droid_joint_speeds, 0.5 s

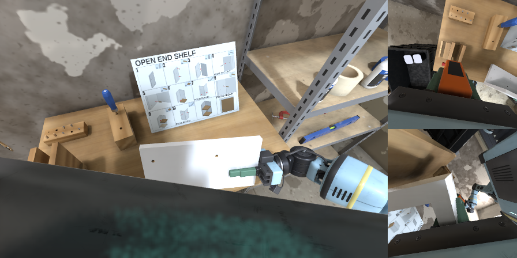R joints 51 47 -79 95 -22 56 -89, 323 -68 142, -26 96 -2, -88 -23 42, 18. L joints 113 99 -75 121 103 -116 53, 248 502 383, 0 1 -100, 49 -87 -1, 42. Torso joints 511. Base. Head 9 53. Camera 95 11 627, 59 9 -80, 15 -99 0

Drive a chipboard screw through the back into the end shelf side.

[-0.22, -0.19, 0.14, -0.35, -0.14, 0.18, -0.82, 1.00, 0.01, 0.00, 0.01, 0.00, 0.00, -0.01, 0.00, 0.71, -0.002, 0.000, 0.000, 0.000, 0.00, 0.00]
